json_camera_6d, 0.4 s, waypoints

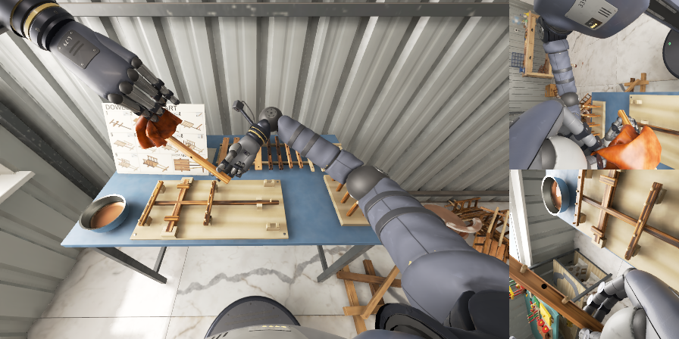R -93 5 439, -42 55 -73, -47 56 69, 12, tips 15 33 124, 23 60 125, 6 59 125, -10 43 56, -22 41 51. L -197 -108 326, 24 25 94, -77 -55 34, 0, tips 14 -39 125, 20 -51 126, 4 -49 126, -12 -46 122, -28 -88 110. Base. Camera 580, 0 -69 -73
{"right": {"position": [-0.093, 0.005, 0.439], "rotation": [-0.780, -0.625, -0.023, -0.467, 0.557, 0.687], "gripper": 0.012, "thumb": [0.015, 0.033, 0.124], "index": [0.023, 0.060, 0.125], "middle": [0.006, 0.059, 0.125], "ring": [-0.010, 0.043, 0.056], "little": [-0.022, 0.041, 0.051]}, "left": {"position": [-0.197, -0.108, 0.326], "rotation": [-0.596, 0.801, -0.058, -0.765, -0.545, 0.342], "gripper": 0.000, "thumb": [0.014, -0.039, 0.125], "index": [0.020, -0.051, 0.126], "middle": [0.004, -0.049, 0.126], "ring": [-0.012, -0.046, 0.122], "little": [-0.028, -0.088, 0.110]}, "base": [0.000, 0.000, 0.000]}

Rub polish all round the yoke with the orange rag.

{"right": {"position": [-0.092, 0.006, 0.439], "rotation": [-0.780, -0.626, -0.024, -0.467, 0.557, 0.687], "gripper": 0.000, "thumb": [0.017, 0.053, 0.117], "index": [0.022, 0.050, 0.122], "middle": [0.005, 0.047, 0.119], "ring": [-0.010, 0.042, 0.056], "little": [-0.021, 0.041, 0.052]}, "left": {"position": [-0.194, -0.107, 0.349], "rotation": [-0.616, 0.787, -0.045, -0.752, -0.569, 0.332], "gripper": 0.000, "thumb": [0.018, -0.069, 0.111], "index": [0.019, -0.033, 0.118], "middle": [0.005, -0.041, 0.121], "ring": [-0.012, -0.047, 0.122], "little": [-0.028, -0.089, 0.110]}, "base": [0.000, 0.000, 0.000]}
